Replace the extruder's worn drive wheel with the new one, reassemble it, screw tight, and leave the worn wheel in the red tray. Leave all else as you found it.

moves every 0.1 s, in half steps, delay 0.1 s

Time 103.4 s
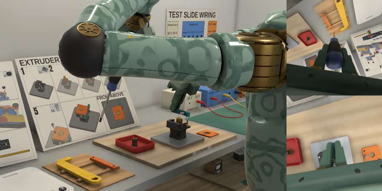C514 R531593583472592528570499572007e608530605 L488549502473593525404477483029e478526426

R500502500
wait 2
R502502499
R502504499
R500506500
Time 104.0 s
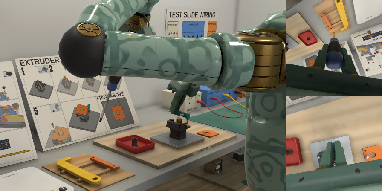C514 R531594583472592528570499572007e608531605 L488549502473593525404477483029e478526426

R500508500
R502512499
R502514499
R502516499
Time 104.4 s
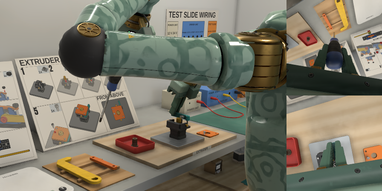C514 R531596583472592528570499572007e608532605 L488549502473593525404477483029e478526426

R502516499
R502516499
R502514499
R502508499
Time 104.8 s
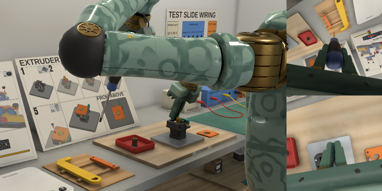C514 R531599583472592528570499572007e607534604 L488549502473593525404477483029e478526426

hold
R502502499
hold
R502502499500500500510
R502502499500500500509
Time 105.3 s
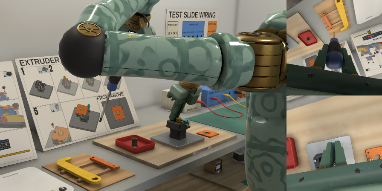C514 R531600583472592528570499572010e607535604 L488549502473593525404477483029e478526426

R500500500
R500492500
R502482499
R507466500
